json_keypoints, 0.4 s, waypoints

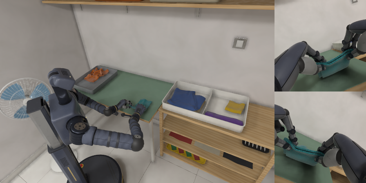R 578 49 848, 42 58 -70, 62 38 69, 2, tips 15 36 126, 20 53 126, 4 51 127, -12 47 122, -27 49 109. L 526 126 847, 78 -6 -62, -60 -36 -72, 1, tips 14 -35 126, 25 -52 126, 7 -52 127, -10 -42 57, -22 -41 52. Base. Camera 137 -986 1880, 31 74 -60, 89 -45 -9
{"right": {"points": [527.4, -20.1, 931.5, 571.2, 45.2, 840.2, 584.6, 53.4, 855.0], "thumb": [15.4, 35.6, 125.8], "index": [20.5, 53.2, 126.0], "middle": [4.3, 51.3, 126.9], "ring": [-12.4, 46.9, 121.6], "little": [-27.5, 49.0, 109.4]}, "left": {"points": [432.3, 133.6, 921.4, 519.6, 122.2, 839.1, 532.4, 129.9, 854.5], "thumb": [14.4, -35.3, 126.3], "index": [24.6, -51.5, 126.1], "middle": [6.9, -52.1, 126.9], "ring": [-10.0, -42.2, 56.6], "little": [-21.6, -41.3, 51.6]}, "base": [0.0, 0.0, 0.000]}

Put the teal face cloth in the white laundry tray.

{"right": {"points": [564.8, 0.4, 979.7, 591.0, 58.2, 877.4, 605.6, 66.9, 888.0], "thumb": [17.3, 59.5, 116.8], "index": [19.8, 41.6, 121.3], "middle": [4.8, 41.8, 122.3], "ring": [-12.4, 46.8, 121.6]}, "left": {"points": [467.2, 152.9, 971.3, 539.8, 135.3, 876.9, 553.9, 143.8, 888.3], "thumb": [15.6, -51.4, 121.3], "index": [22.8, -44.8, 123.2], "middle": [5.8, -44.8, 123.7], "ring": [-10.6, -41.8, 56.9], "little": [-21.3, -41.3, 51.6]}, "base": [-0.3, 0.0, 0.000]}
